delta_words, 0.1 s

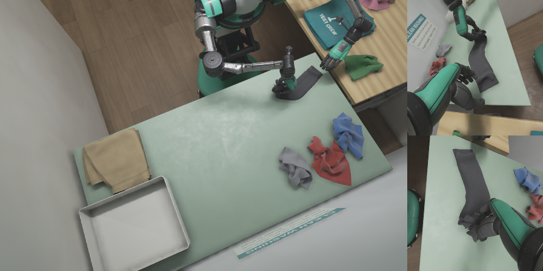R 377 1152 616, -37 93 6, 92 38 -15, 3, tips 17 36 125, 24 55 126, 4 54 126, -13 48 122, -28 49 110. L 626 1127 740, -2 100 -1, 70 2 72, 55, tips 15 -12 125, 21 -82 126, 4 -81 125, -12 -82 122, -28 -84 109. Base. Camera 1206, -2 96 29, 100 2 0

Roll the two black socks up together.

R right 9 down 1 near 2 tipleft 5 close 3t503538481i495480491m501489495r500500499l500500500 L right 0 open 1t500500500i500500500m500500500r500500500l500500500
